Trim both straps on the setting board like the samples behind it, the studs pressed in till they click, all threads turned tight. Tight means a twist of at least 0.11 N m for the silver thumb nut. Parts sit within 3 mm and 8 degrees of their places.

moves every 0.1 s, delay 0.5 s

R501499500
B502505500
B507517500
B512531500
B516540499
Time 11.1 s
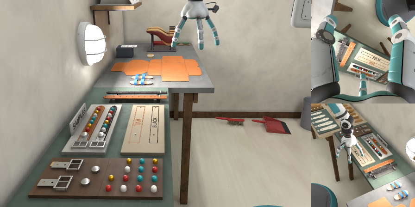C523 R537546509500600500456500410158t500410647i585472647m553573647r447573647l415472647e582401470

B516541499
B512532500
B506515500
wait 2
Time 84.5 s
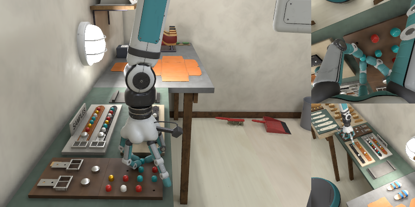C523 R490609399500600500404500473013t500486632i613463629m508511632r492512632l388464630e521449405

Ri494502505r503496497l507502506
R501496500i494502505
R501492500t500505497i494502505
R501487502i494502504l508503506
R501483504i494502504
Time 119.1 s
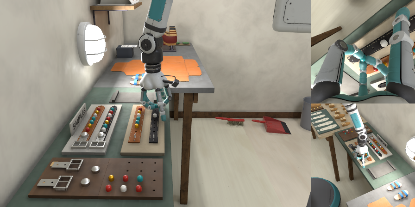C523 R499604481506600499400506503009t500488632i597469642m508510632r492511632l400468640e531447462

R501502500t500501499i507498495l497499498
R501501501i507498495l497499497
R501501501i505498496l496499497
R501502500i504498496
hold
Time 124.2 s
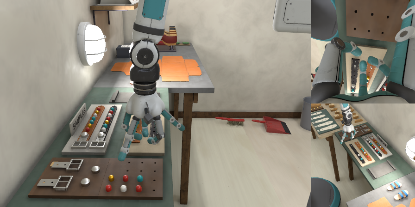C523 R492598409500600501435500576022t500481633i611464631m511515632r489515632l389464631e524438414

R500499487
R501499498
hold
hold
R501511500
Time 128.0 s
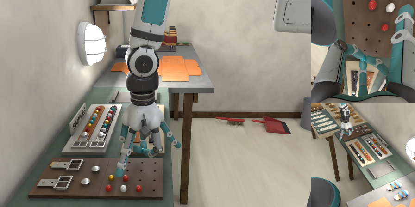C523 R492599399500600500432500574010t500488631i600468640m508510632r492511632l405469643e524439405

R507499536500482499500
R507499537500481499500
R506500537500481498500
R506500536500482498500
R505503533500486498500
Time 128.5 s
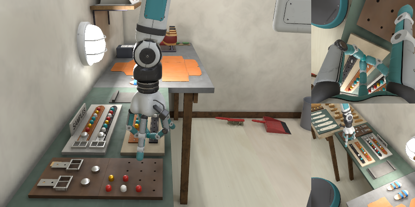C523 R494599419500600500411500546010t500488631i600468640m508510632r492511632l405469643e523438419

R505506528500490498500
R504510518500494498500
R503512509
R501508503501500499500
hold
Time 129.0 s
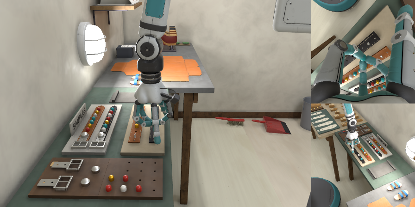C523 R497599438503600499401503513010t500488631i600468640m508510632r492511632l405469643e524438434

R501499500500500500500
hold
hold
R501500501t500503498m497497497
R500501501t500502499m498498498r502497498
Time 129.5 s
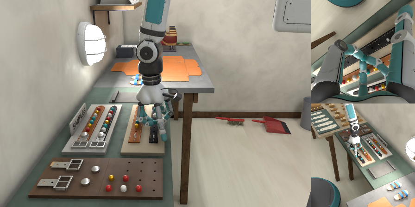C523 R498604447506600500400506503010t500488631i600468640m508510632r492511632l405469643e524444440

R500502500r502498498
R501502500t500502500i501499499m499499499l494498496
R502502500t500501499i502499498r501499498l493498495
R502502501t500501499i503499498r501499499l492498495
R501502500i505498496m499499499l493498495
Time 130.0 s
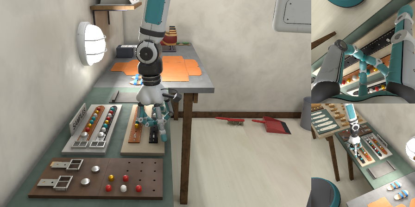C523 R498604447506600500400506503010t500487631i600468640m508510632r492511632l405469643e523444440

R501502500l493498495
R501502500i505498496
R501502501r501499499l496498496
Ri505499496l497499497
hold
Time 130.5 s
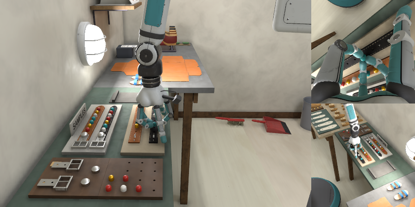C523 R498606447506600500400506503011t500486632i599468641m508511632r492511632l402468641e523445441

Ri504499497m499500500l496499497
Rr500499500
Ri503499498l496499497
Rt500501500i499500500m500499500r500499500l501500501
Rt500499500i497501502m501500500r500500499l503501503
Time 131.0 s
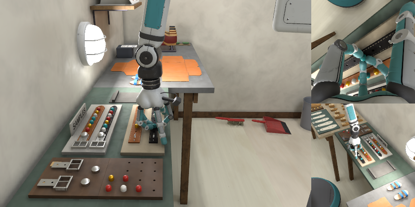C523 R498607447506600500400506503011t500486632i603466638m508511632r492511632l397466638e523447441

Rr500501500
Rt500499500i497501503m501501500
Rt500499500m501502500r499502500
R502499500t500496500m502503500r498503500
Ri501500500
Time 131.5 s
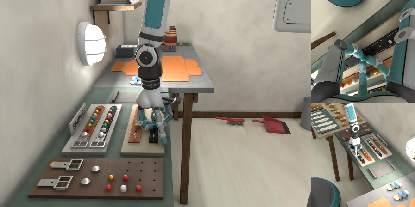C523 R498607447506600500400506503011t500486632i605466636m508511632r492511632l394466636e523447441

R501499500i505499496m501502500l496499497
Ri507497494m501502500l494498495
Ri505498496r499501500l495498496
Rr499501501l496499496
Ri504499497l496499497
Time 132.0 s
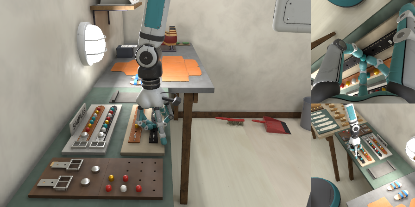C523 R498607447506600500400506503015t500484633i601467639m510512632r491513632l399467639e523447441

Ri504499496l496499497
Ri504499496l495498496
hold
R501498501i505498495l496499496
R501494501500500501500l496499496
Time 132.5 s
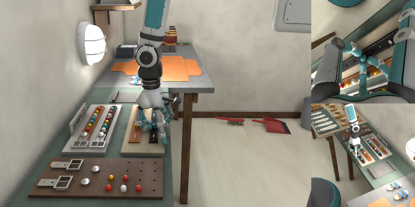C523 R498607447506600500400506503021t500481633i607465635m511515632r489515632l395466636e523447441

R502490500500500502500
R502486499500500503500i505498495
R501484497500500503500
R500484491500498503500
R499486483500495503500
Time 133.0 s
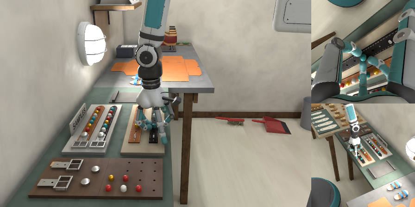C523 R498607447506600500400506503021t500481633i607465634m511515632r489515633l390464632e523446441

R498491475500490502500i502499498
R497495469500486501500
R496498466500483500500
R496498465500482500500
R496499464500482500500i505499495
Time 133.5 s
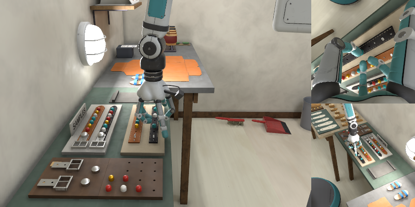C523 R498599444501600500400501501021t500481633i608465633m511515632r489515633l388464629e525439439

R497499464500482500500
R497499465499482500500
R496499465499482500500
R496499465500482500500
R497499464500482500500
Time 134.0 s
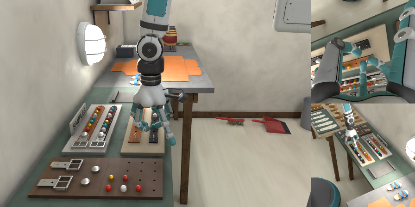C523 R496597427500600500404500473021t500481633i608464634m511515632r489515633l388464629e524437427

R497499464500482500500
R496499465499482500500
R496499465499482500500
R496499465500482500500
R496499464500482500500
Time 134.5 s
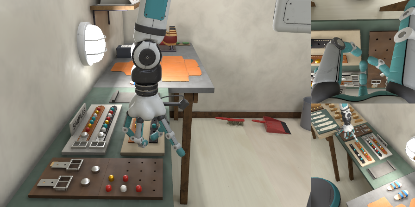C523 R493597407500600500418500442021t500481633i608465633m511515632r489515633l388464629e524437412

R496499464499482501500
R497499464499486501500
R497499467500491500500
R498498479500495500500
hold
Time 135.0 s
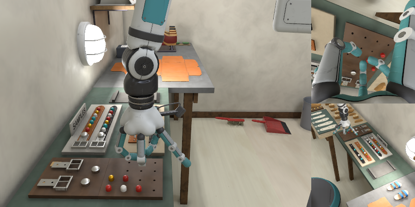C523 R491598388500600501443501418021t500481633i608465633m511515632r489515633l388464629e526439399

hold
R501499501
R501501500
R501511500
R501521501
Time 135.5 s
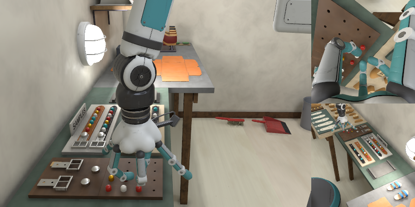C523 R489597372500600500459500409021t500481633i608465633m511515632r489515633l388464629e528442389

R501522502
R501517501
R501512500
R502508500
R502504501
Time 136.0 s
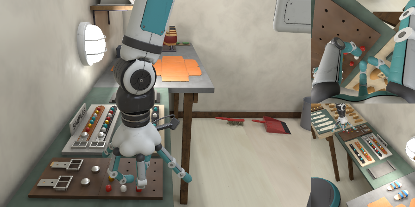C523 R489601372500600500459500409021t500481633i608465633m511515632r489515633l388464629e528443388

hold
hold
Rt500503500m498498500r502497500
Rt500504500m497497500r503496500
Rt500504500
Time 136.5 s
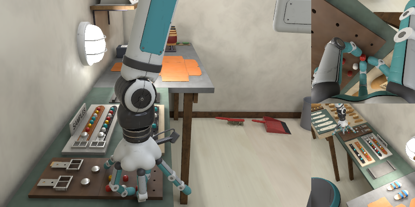C523 R489609372500600500459500409021t500482632i608465633m511515632r489515632l388464629e526452388

Rt500504501m498497501r503496501
Rt500504501m498496501r503496501
Rt500499500m498496500r500501500
Rt500501499m500499499r501499499
Rt500503497i503499497m498498497r502497497l502500502
Rt500506496i499500500m498498497r503495497l505502505
Rt500507496i497501503m497497497r503495496l506502505
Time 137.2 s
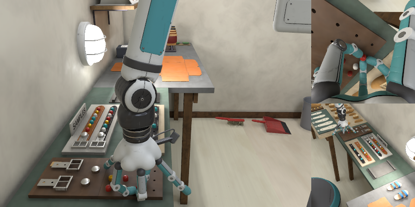C523 R489609372500600500459500409013t500486632i608465633m509512632r492511632l388464629e525452388

R501498500i495502504l506502505
R501494500t500505497i496501503r503496497l506502505
R501488501500501500500i496501503m497496497l506502505
R501482503i496501503l506502505
R501480509500503500500l506502504
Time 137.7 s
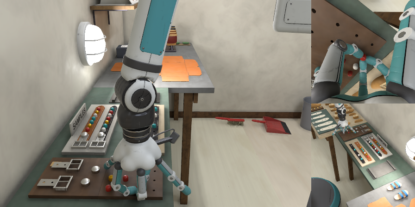C523 R489609372500600500459500409010t500487632i608465634m508511632r493510632l389464631e525452388

R500481515500506500500
R500486522500511500500
R499492528500515500500l504501502
R498496533500517500500l505501503
R498498536500519500500
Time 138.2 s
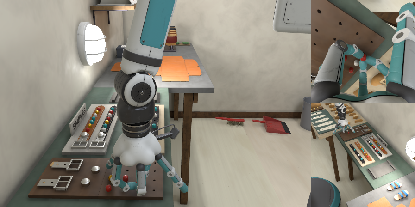C523 R489605373500600500458500409009t500488632i601467639m508511632r493510632l397467638e526448388

R498499537500519500500i501500499l505501502
R499499537500519500500
R499499537500520500500
R498499537500520500500l503501501
R498499538500519500500
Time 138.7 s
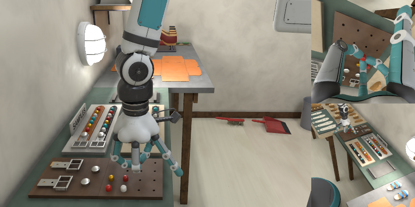C523 R488599387500600500437500422009t500488632i599468641m508511632r493510632l405469642e525441400

R498499538501519500500
R498499537501519500500
R498499536501519499500
R499499537500519498500
R499499537500519498500
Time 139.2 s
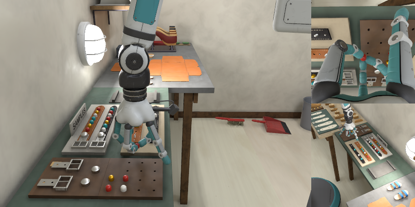C523 R486599405500600500415500447009t500488632i596469643m508511632r493510632l409470644e523441410

R498501536501518498500
R498504533501514498500
R499508525500509498500
R500512515
R501511507500501499500
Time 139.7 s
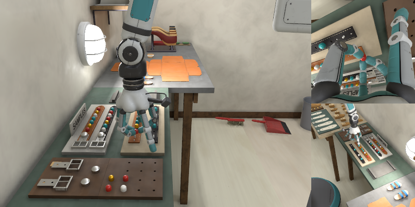C523 R485599425502600500402502481009t500488632i596469643m508511632r493510632l411471645e522441424

R501505502
hold
hold
R501500500m498497498
R501502500t500503498r502497498
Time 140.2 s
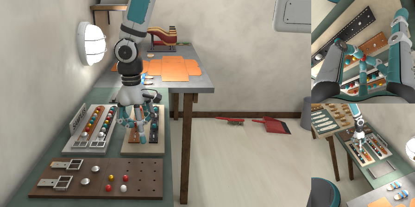C523 R483602440505600499400505503009t500488632i596469643m508511632r493510632l411471645e521447434

R501502500m499498499
R500501500t500502499i505498496m499499499r501498499l498500499
R500501500i506498496l495499498
R501502500t500502499i507498495l494498497
R502502501i508498494l493498497
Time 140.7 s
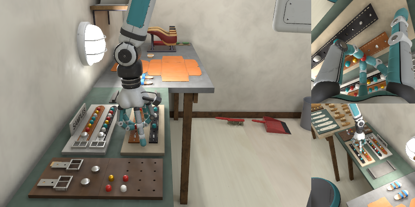C523 R483604441506600500400506503009t500488632i596469643m508511632r493510632l411471645e521448434

R502502501i506498495m499499499r501498499l494498497
R501502500i506498495l495498497
R501502500t500502499l496499497
Ri506498495
Ri506498495l497499498
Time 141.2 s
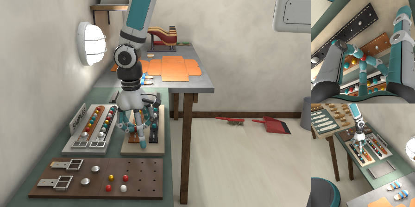C523 R483606440506600500400506503010t500487633i599468640m508511632r492510633l406470643e520450434

Ri506498495r501499499
Rl498499499
Rt500501499i504498497m500499500
Ri501500499m500499500r500499500l501500500
Rt500499500i499500501m500501500r500500501
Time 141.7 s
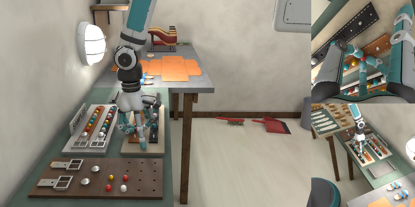C523 R483607441506600500400506503011t500487633i601467639m508511632r492510633l400467639e520451434

Rm500501500r500501500
Rt500499500i497501502m501501500r499501500
Rt500499500i499500501m501501500r499502500
Rt500496500m502503500r498503500
Rt500495500i500500501m502503500r497505500
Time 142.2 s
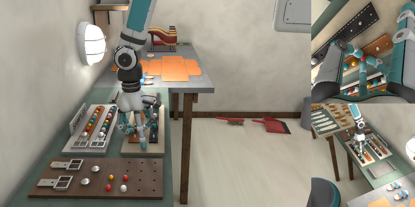C523 R483607441506600500400506503011t500487633i603467638m508511632r492511633l398467638e520451434

Ri500501500r496505500
Rt500499500i501500500
Ri501500499
Rr500500501
Ri501500500r501499501
hold
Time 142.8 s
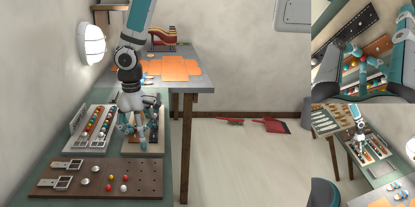C523 R483607440506600500400506503019t500482633i601467639m510514632r490514632l399467638e520451434

Rr501499500
Rr501499500
R501498500
R501494500500500501500
R502490500500500502500t500499500i502499498l499500500
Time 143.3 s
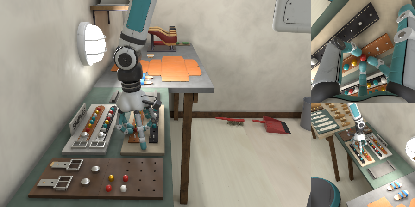C523 R483607441506600500400506503022t500481633i601467639m510515632r488516633l399467638e520451434

R502486499500500503500i506497495r500501500l495499497
R501484497500501503500i505498496l492498494
R500484491500504503500i511496491l492497494
R500486484500507503500i509497493m501500500l493498494
R500490477500511502500
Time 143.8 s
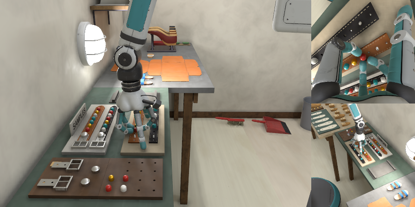C523 R483606440505600500400505503021t500481633i600468640m510515632r489515633l399467638e520450434

R500494473500515500500i504499497
R499497470500518500500i504499496l498499498
R499498470500518500500i504499496l498499498
R499499470500518500500
R499499470500518500500i502499498l496499496
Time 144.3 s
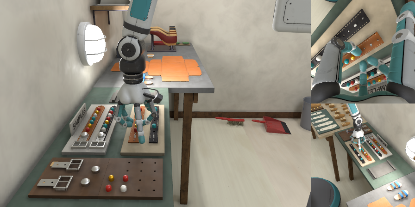C523 R483599436500600500400500509022t500480633i605466636m511515632r489515633l389464631e522442432

R500499470499518500500l496499496
R500499470499518501500i502499498
R500499470500519501500i504499496l498499498
R499499469500519500500
R499499469499518500500
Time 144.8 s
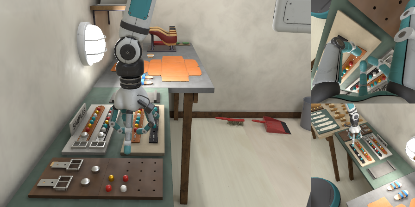C523 R482597421500600500408500539022t500480633i609465633m511515632r489515633l391465633e522441421

R499499470499518500500i502499498l496499496
R500499470499518500500
R500499470500517500500
R500499468500514500500i504499496l498499498
R500499469499511500500
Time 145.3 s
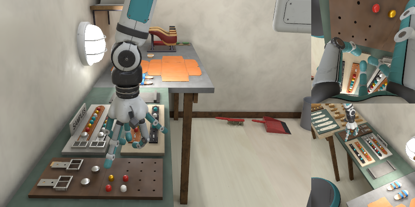C523 R481597404500600501427499568022t500480633i609465633m511515632r489515633l391465633e523441409

R500499480499506500500
Rl496499496
hold
R501498502500500501500
hold
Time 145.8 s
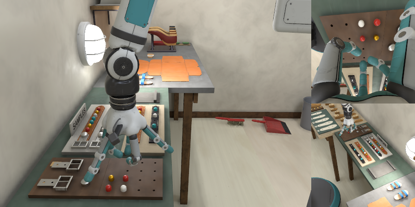C523 R481597387500600501452500588022t500480633i608465633m511515632r489515633l391465633e524443399

R501499500500500500500
hold
hold
R501510501
R501521501
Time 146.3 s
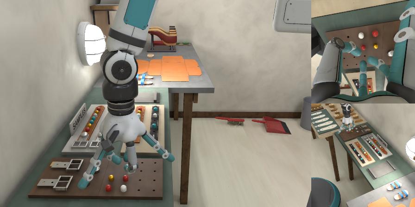C523 R480597382500600500457500590022t500480633i608465633m511515632r489515633l391465633e525444396

R501523501
R501517500
R501512500
R502509500
hold
